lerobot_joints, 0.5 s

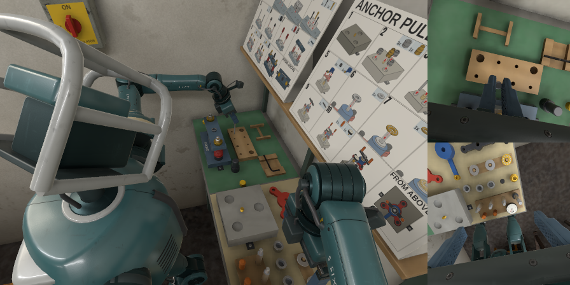R joints 116 33 -89 107 -65 97 -104, 383 -97 1122, 0 0 -100, 0 -100 0, 110. L joints 95 100 -98 105 -96 63 9, 403 533 955, 42 2 -91, 5 -100 0, 11. Torso joints 391. Base. Camera 202 -268 1605, 9 72 -69, 99 -16 -3
{"right_j1.pos": 115.6, "right_j2.pos": 32.9, "right_j3.pos": -89.2, "right_j4.pos": 107.3, "right_j5.pos": -65.0, "right_j6.pos": 97.3, "right_j7.pos": -103.7, "right_grip.pos": 100, "left_j1.pos": 95.1, "left_j2.pos": 99.9, "left_j3.pos": -98.4, "left_j4.pos": 105.3, "left_j5.pos": -95.6, "left_j6.pos": 62.7, "left_j7.pos": 9.2, "left_grip.pos": 10, "t1.pos": 391.2, "forward.pos": 0.0, "left.pos": 0.0, "turn_left.pos": 0.0}

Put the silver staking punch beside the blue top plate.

{"right_j1.pos": 115.5, "right_j2.pos": 33.0, "right_j3.pos": -89.3, "right_j4.pos": 107.4, "right_j5.pos": -65.1, "right_j6.pos": 97.2, "right_j7.pos": -103.7, "right_grip.pos": 100, "left_j1.pos": 103.8, "left_j2.pos": 111.2, "left_j3.pos": -89.6, "left_j4.pos": 117.6, "left_j5.pos": -92.2, "left_j6.pos": 79.7, "left_j7.pos": 9.1, "left_grip.pos": 0, "t1.pos": 392.1, "forward.pos": 0.0, "left.pos": 0.0, "turn_left.pos": 0.0}
